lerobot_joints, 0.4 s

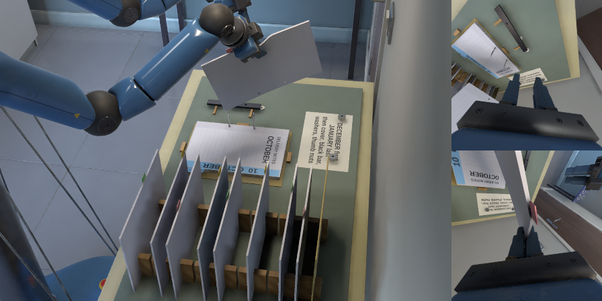R joints -30 39 82 17 -80 20, 643 186 382, 39 57 -72, -33 82 47, 8. L joints 38 37 66 28 -100 -82, 596 482 244, 30 -36 -89, 76 65 0, 30. Torso joints 833. Base. Camera 651 -1073 1214, -6 73 -68, 100 3 -6
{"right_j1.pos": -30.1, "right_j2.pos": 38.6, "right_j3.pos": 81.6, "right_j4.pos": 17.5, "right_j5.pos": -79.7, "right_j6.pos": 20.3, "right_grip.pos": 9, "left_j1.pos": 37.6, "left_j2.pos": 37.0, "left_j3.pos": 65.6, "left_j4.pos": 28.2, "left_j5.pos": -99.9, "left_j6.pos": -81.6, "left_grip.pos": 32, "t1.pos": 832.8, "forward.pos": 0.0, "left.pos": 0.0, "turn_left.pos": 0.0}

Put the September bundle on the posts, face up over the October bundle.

{"right_j1.pos": -36.4, "right_j2.pos": 31.8, "right_j3.pos": 81.9, "right_j4.pos": 14.0, "right_j5.pos": -71.2, "right_j6.pos": 41.9, "right_grip.pos": 0, "left_j1.pos": 37.6, "left_j2.pos": 37.0, "left_j3.pos": 65.6, "left_j4.pos": 28.2, "left_j5.pos": -99.8, "left_j6.pos": -81.6, "left_grip.pos": 32, "t1.pos": 832.9, "forward.pos": 0.0, "left.pos": -0.1, "turn_left.pos": 0.0}
